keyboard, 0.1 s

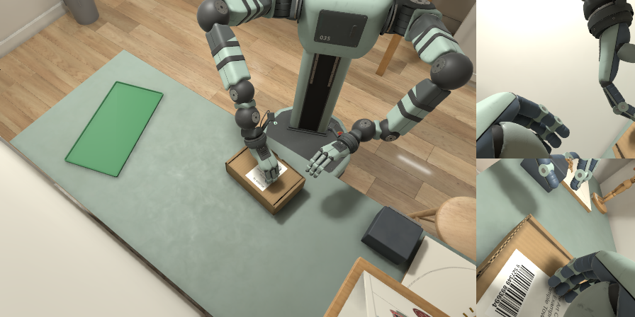R 66 950 480, -1 100 -2, 53 -1 -85, 46, tips 12 10 104, 17 68 105, 3 68 105, -10 69 102. L 192 893 450, -60 61 -52, 49 79 36, 16, tips 12 -25 105, 18 -53 105, 3 -53 105, -10 -53 102. Base. Camera 1878, -2 88 48, 100 3 0

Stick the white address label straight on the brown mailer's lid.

R> d3 r6 w2 L> d1 s2
